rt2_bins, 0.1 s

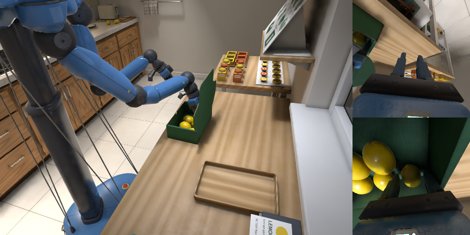R 599 36 37, 28 -19 -94, 56 83 0, 61. L 503 259 141, 57 0 -82, 0 100 0, 30. Base. Camera 306 -951 728, 13 82 -56, 98 -19 -6

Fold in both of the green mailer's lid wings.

0 127 129 139 128 128 128 90 128 128 128 128 128 128 175 128 128 128
